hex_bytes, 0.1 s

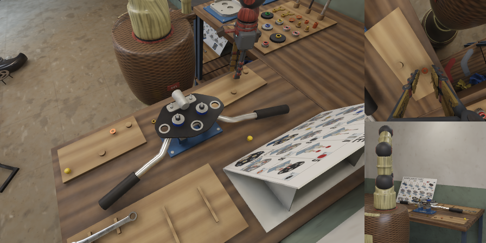R 181 522 604, -1 100 0, -3 0 100, 34. Camera 1422, -6 82 57, 100 7 0

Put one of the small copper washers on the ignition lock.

8037FD818800800800BDE
